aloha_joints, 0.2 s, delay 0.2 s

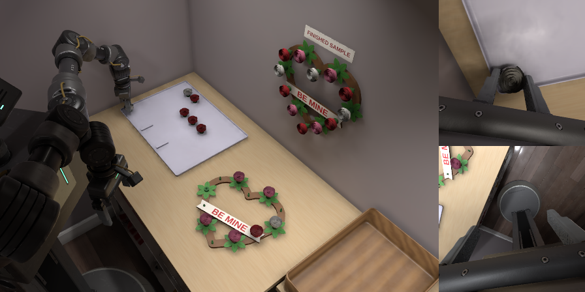R joints 135 0 -87 116 -69 41 -145, 316 21 418, 0 0 -100, 0 -100 0, 110. L joints 84 121 -127 73 -49 15 68, -40 783 35, 0 0 -100, 37 -93 0, 39. Torso joints 771. Base. Camera 700 -454 1190, -16 67 -72, 98 22 -2
[1.459, 2.114, -2.224, 1.272, -0.856, 0.258, 1.183, 0.35, 2.365, 0.004, -1.513, 2.023, -1.199, 0.721, -2.528, 1.00, 0.771, 0.000, 0.000, 0.000]

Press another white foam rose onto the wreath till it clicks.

[1.281, 2.091, -1.948, 1.328, -0.982, 0.282, 1.240, 0.32, 2.364, 0.001, -1.517, 2.016, -1.200, 0.722, -2.533, 1.00, 0.771, 0.000, 0.000, 0.000]
